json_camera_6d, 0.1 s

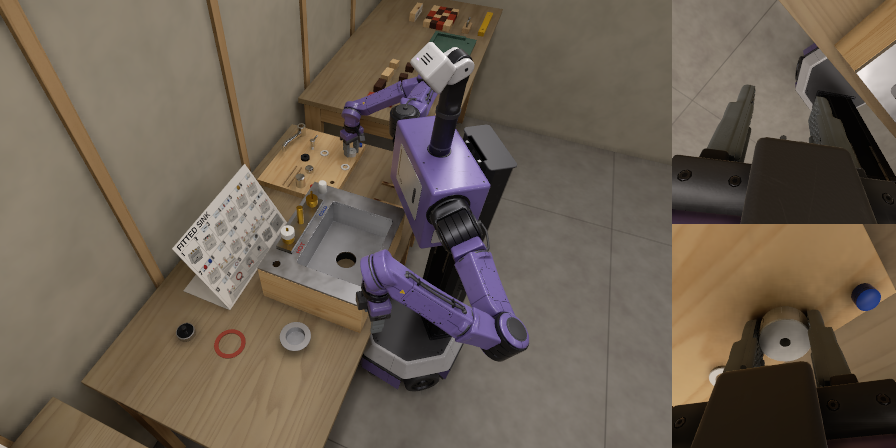R 68 -323 1966, 0 65 76, 80 -45 39, 42. L 94 237 1111, 0 65 76, -20 -74 64, 51. Base. Camera 1323, 0 -65 -76
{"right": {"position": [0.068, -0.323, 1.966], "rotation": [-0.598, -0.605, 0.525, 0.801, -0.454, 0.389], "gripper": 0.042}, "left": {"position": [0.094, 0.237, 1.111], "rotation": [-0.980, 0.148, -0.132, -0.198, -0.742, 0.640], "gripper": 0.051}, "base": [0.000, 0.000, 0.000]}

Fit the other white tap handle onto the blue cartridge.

{"right": {"position": [0.062, -0.335, 1.940], "rotation": [-0.609, -0.599, 0.520, 0.793, -0.462, 0.396], "gripper": 0.031}, "left": {"position": [0.094, 0.237, 1.112], "rotation": [-0.980, 0.148, -0.132, -0.198, -0.742, 0.640], "gripper": 0.051}, "base": [0.000, 0.000, 0.000]}
